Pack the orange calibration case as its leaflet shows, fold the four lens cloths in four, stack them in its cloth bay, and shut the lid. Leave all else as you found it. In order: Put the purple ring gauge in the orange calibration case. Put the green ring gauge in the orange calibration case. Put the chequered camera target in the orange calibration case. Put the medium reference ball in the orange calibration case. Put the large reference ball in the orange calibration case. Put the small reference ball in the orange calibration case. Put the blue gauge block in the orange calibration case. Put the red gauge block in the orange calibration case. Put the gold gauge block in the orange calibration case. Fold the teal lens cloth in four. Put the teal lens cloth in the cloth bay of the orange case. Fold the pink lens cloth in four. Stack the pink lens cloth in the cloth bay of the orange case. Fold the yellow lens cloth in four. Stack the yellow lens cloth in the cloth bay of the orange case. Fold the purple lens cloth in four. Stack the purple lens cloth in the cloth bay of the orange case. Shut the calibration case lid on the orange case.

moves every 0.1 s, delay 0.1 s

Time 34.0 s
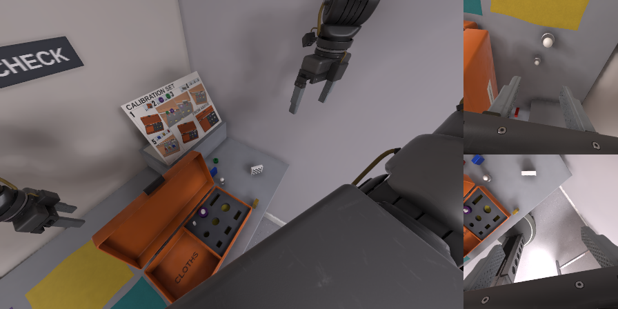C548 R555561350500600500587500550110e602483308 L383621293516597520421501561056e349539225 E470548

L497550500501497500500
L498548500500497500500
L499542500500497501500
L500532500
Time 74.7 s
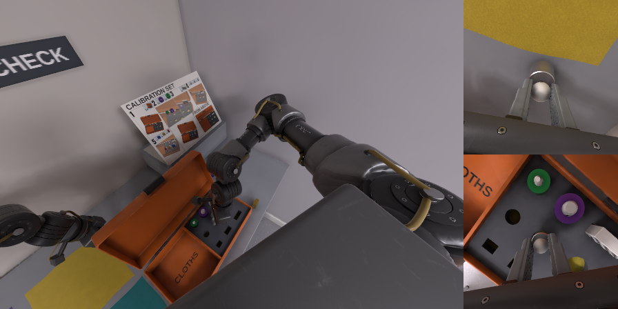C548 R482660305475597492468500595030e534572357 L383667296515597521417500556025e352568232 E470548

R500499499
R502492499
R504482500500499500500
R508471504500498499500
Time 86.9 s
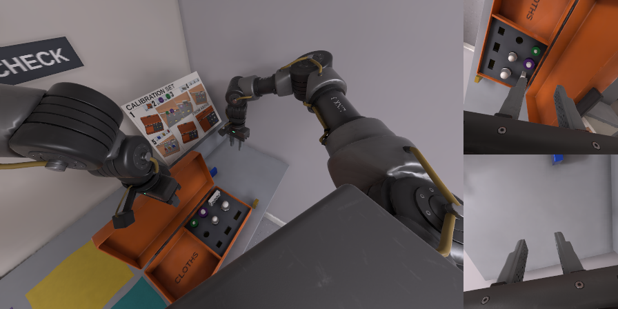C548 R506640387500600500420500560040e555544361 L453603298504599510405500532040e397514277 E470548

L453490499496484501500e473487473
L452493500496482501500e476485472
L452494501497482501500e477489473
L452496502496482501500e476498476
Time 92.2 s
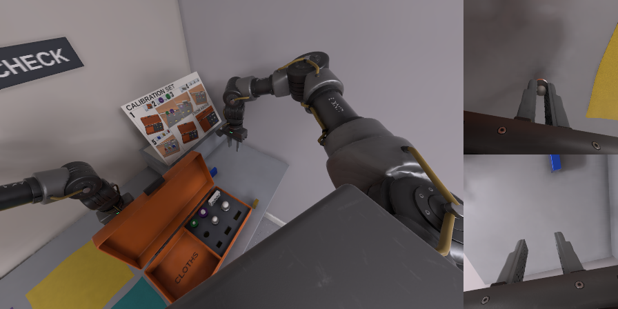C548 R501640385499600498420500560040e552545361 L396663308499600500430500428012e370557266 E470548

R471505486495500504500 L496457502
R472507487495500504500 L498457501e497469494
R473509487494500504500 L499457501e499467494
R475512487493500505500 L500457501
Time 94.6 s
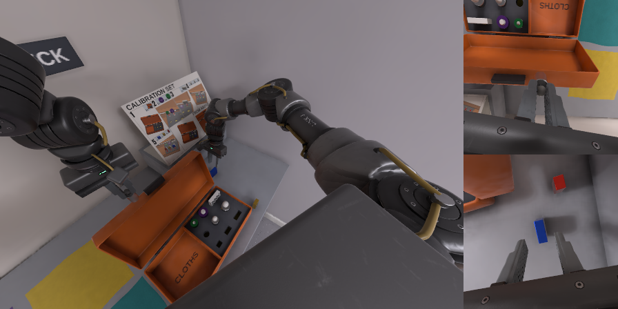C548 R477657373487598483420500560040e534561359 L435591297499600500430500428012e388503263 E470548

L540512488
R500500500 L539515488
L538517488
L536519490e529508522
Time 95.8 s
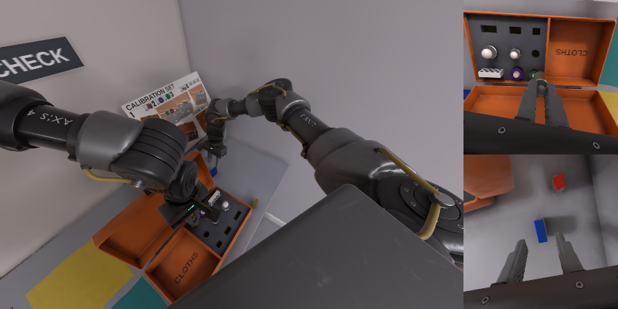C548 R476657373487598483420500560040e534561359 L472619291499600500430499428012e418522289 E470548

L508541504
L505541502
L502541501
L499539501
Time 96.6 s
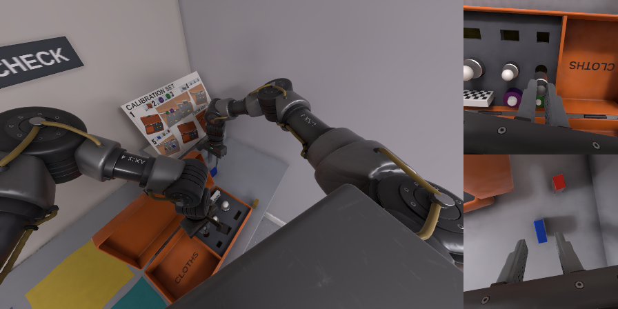C548 R477657373487598483420500560040e534561359 L475649293499600500430499428012e424547295 E470548

L500503500
hold
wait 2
L500500500
L500502500
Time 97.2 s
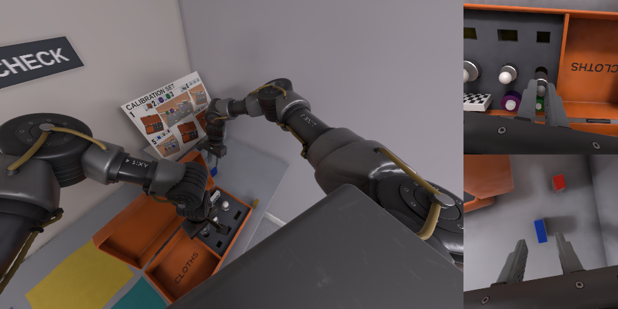C548 R476657373487598483420500560040e534561359 L475651293499600500430500428012e424549295 E470548

L499504499e496507500
L499506499e495513500
L499506499e495515499
L499506500
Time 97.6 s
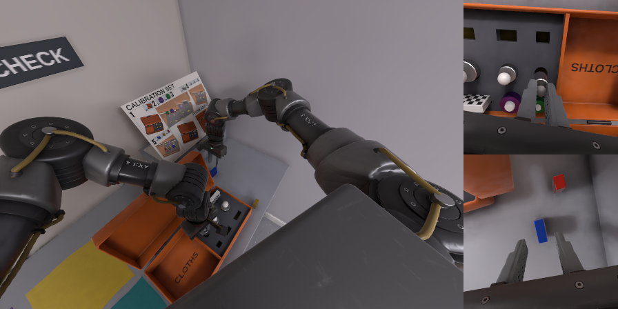C548 R476657373487598483420500560040e534561359 L475652293499600500430500428012e423552295 E470548

L499506500
L499506500
L500505499
L500505499
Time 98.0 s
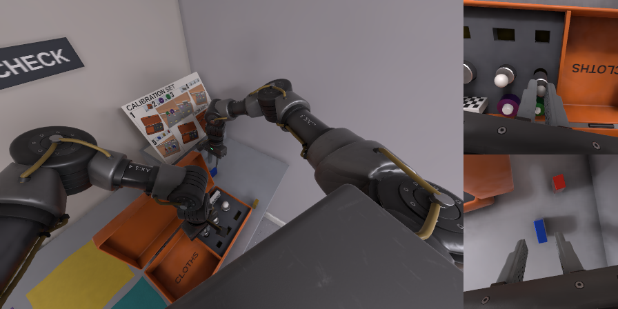C548 R476658373487598483420500560040e534561359 L474655293499600500430500428012e422556295 E470548

L500506499
L500506500
L500506500
L500505500
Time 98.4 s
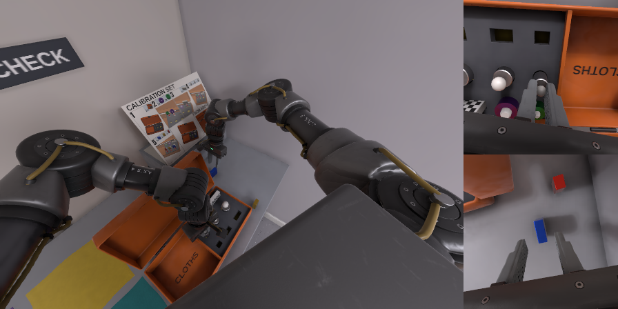C548 R476658373487598483420500560040e534561359 L474658293499600500430500428012e423558295 E470548

L500506500
L500506500
L500506500
L500505500
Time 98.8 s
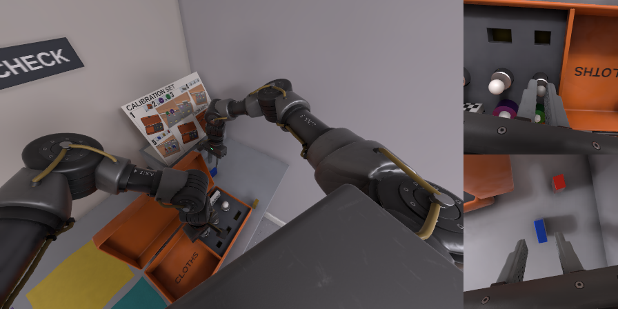C548 R476658373487598483420500560040e534561359 L474660293499600500430500428012e423560295 E470548

L500505500e496512498
L500506500e495514498
L500506499e496514498
L499500499e500498500
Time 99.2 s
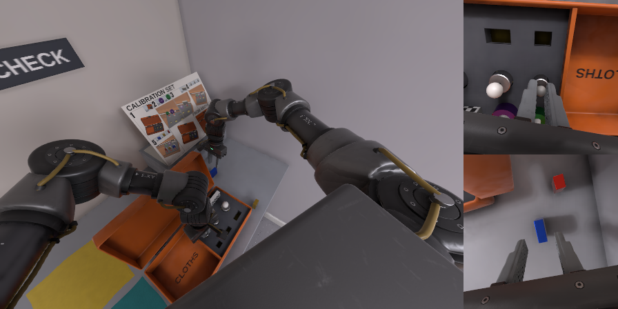C548 R476658373487598483420500560040e534561359 L474662293500600500430500428012e422563294 E470548

Le503493501
hold
L500500500
hold
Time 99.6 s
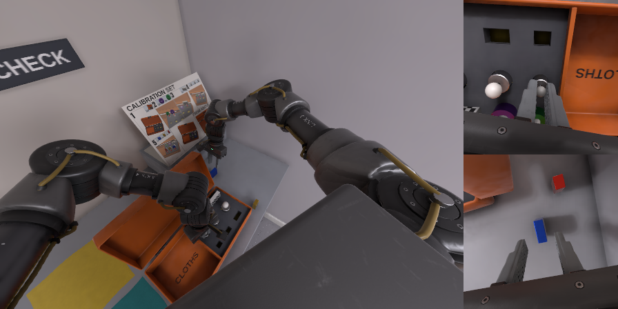C548 R477658373487598483420500560040e534562359 L474662293499600500430500428012e422563295 E470548

hold
L500500500500500500514
hold
hold
hold
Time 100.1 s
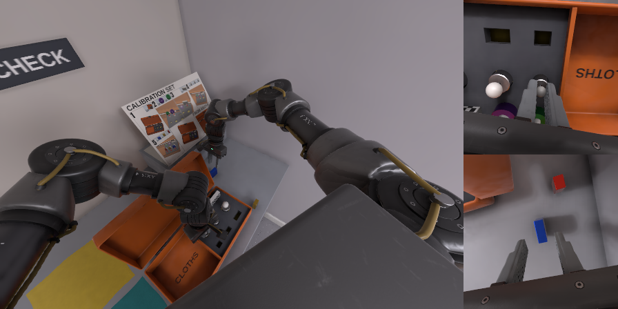C548 R476658373487598483420500560040e534561359 L474662293499600500430500428020e422562295 E470548

hold
hold
L500497499
L500489499
L500478500
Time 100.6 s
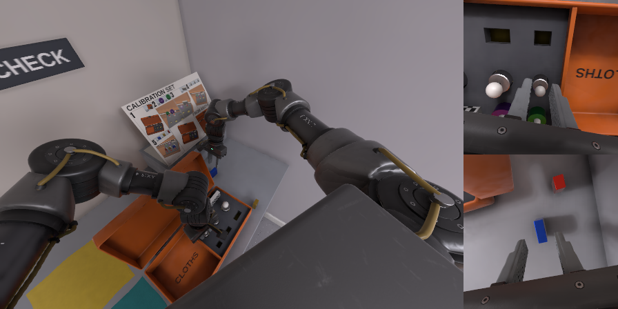C548 R476658373487598483420500560040e534562359 L474662293499600500430500428026e422562295 E470548

L500465500500499500500
L499456500500498500500
L496452498500496500500
L495457498500496499500
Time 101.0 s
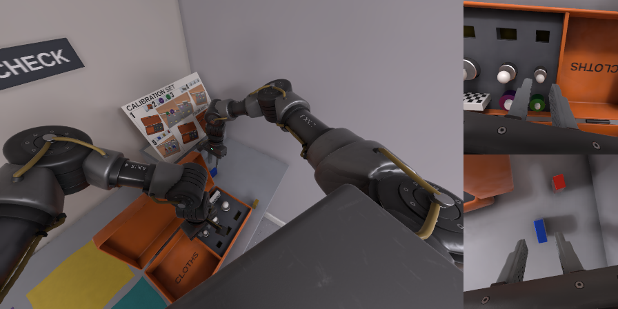C548 R476658373487598483420500560040e534562359 L474647293499600500432500427026e420549294 E470548

L496474499
L498490499499499500500
hold
hold
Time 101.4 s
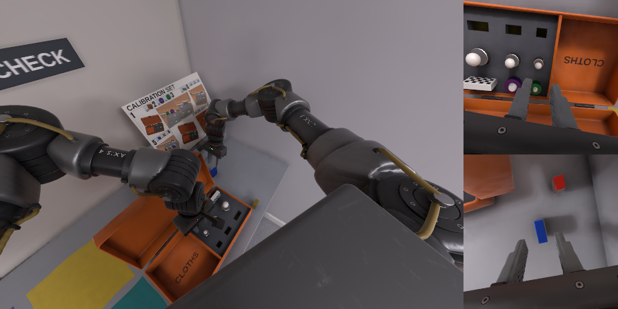C548 R477658373487598483420500560040e534562359 L473638293500600500434500425026e418544294 E470548

R500503500 L495484499500498500500e497481496
R500507499 L489467498500495500500e492457491
R499512498 L483455496500494500500e484449486
R498515497 L479456494500493500500e478459484
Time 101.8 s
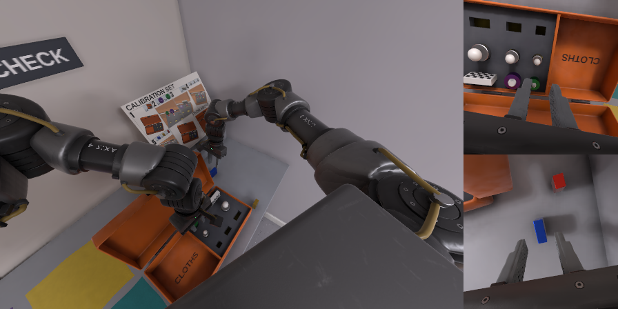C548 R476659373487598483420500560040e534562359 L471632292500600500436500423026e416537292 E470548

R497517497 L474461492500492500500e471467481
R497518497 L469464492500491500500
R498517498 L465469491499491500500
R499515498 L462471490499491500500
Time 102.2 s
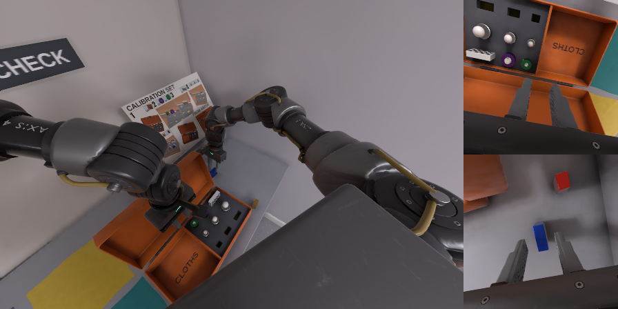C548 R476666372488598483420500560040e532567358 L461617290500600501445500417026e406522285 E470548

R499511498 L460475489499491500500
R499507498 L458477488500492500500
R499504499 L457480488500492500500
L456484487500492500500
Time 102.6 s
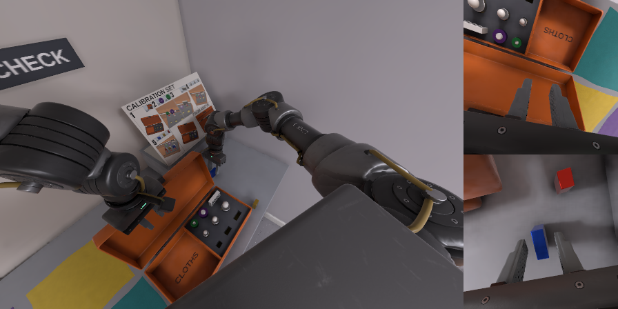C548 R475670371487598483420500560040e530570357 L444605285500600500456501410026e386514270 E470548

L455488486499492500500e464492460
L454491485499492501504e467490458
L455494485500491501500e468493457
L455497484500491500510e470498457
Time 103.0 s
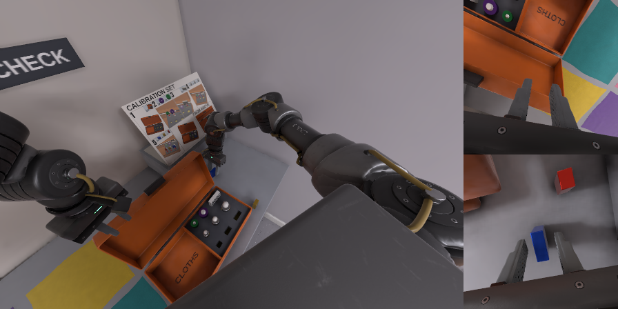C548 R475671371487598483420500560040e531570357 L429601281500600500465500406026e376511258 E470548

L455500482500491500500e474495455
L455500482500491500506e476496453
L455500481500491500500
L455500481500491501506
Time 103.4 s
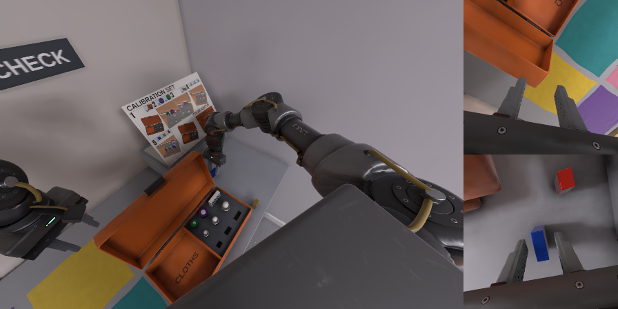C548 R475671371487598483420500560040e530570357 L409601274501600500478501403042e362511235 E470548

L455500480500491501500e484502455
L456500480499492501505e488499456
L457499480500492500500
L458499480500492500505
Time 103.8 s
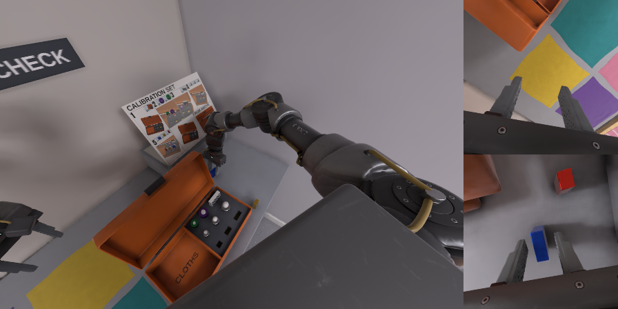C548 R475671371487598483420500560040e531570357 L394601267500600500488500401053e357512222 E470548

L460500481500492500500
L464500482499493501500
L472500486500495501500
L481499490500496501500
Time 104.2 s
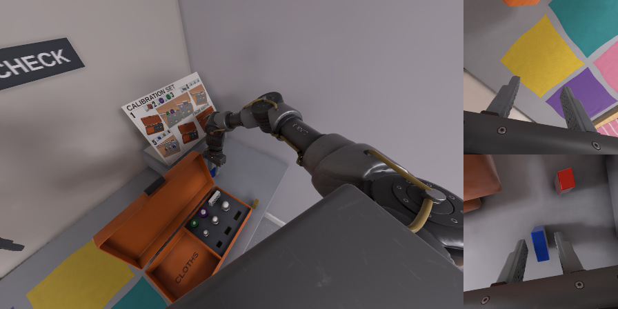C548 R475671371487598483420500560040e531570357 L378601260501600500498500400058e353517206 E470548

L491500495
L497500498
hold
L500500500
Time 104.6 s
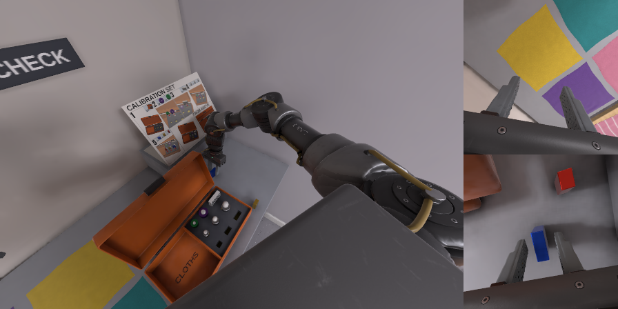C548 R475671371487598483420500560040e530570357 L373601257500600500502500400058e351520201 E470548

hold
R500499500500500500460
hold
hold
hold
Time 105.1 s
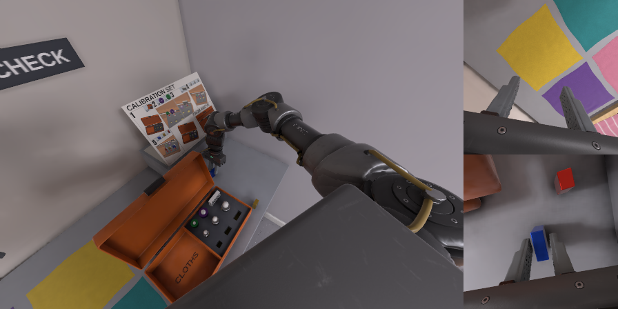C548 R475671371487598483420500560019e530570357 L373601257500600500502500400058e351520201 E470548

hold
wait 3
R502492501
R504481503
R506467505
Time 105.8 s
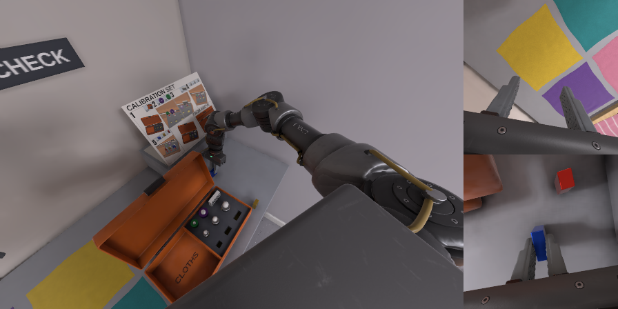C548 R476669372487598483420500560015e531570357 L373601257500600500502500400058e352520201 E470548

R510458503
R518460492500499500500
R525469480500498500500
R531479471e541482506
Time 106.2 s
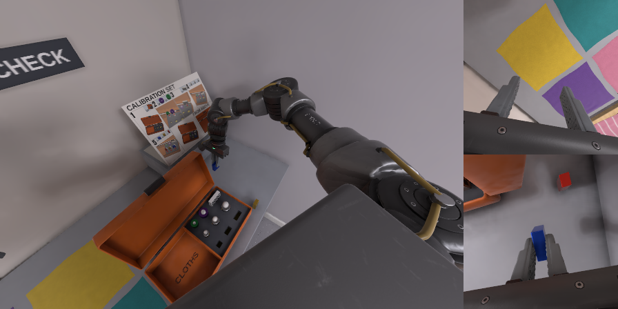C548 R481655371487598484420500560015e539561360 L373601257500600500502500400058e352520201 E470548

R533484467499498500500e541486503
R534489464499498500500
R533492463499498500500
R531495462499498499500
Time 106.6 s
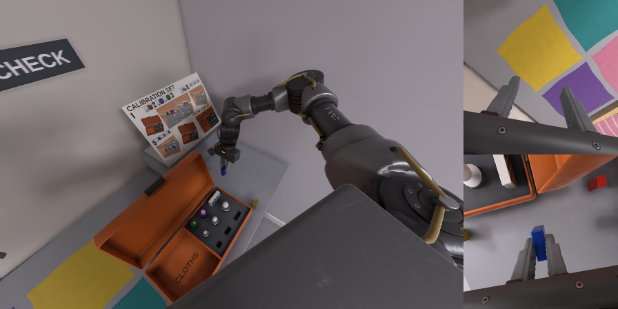C548 R493649358488598484418499558015e554556361 L373601257500600500502500400058e351520201 E470548

R528497460
R524498457
R520499455500499500500
R515499454e508501499
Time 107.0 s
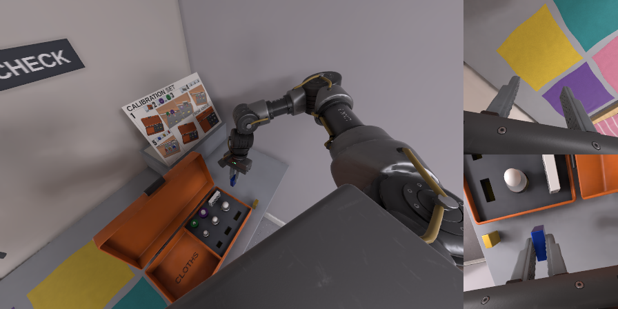C548 R503648342488598483417500556015e566556360 L373601257500600500502500400058e351520201 E470548

R512499453
R508499452
R504500452499500500500
R499506458
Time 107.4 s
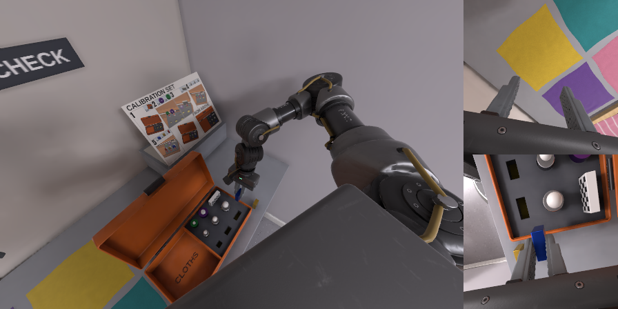C548 R507647324488598483417500556015e567557360 L373600257500600500502500400058e351520201 E470548

R496513466
R495516478
R496515487
R497509494
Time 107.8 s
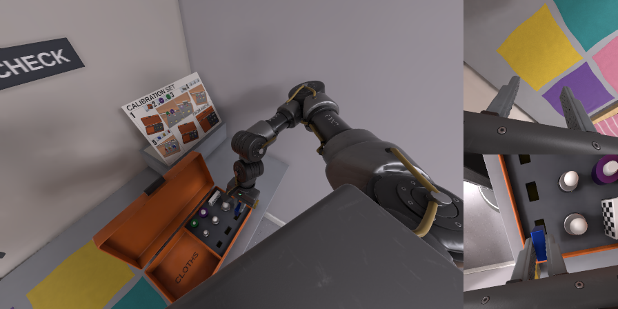C548 R506653312489598483417500556015e558564360 L373601257500600500502500400058e352520201 E470548

hold
hold
hold
hold
R500501500
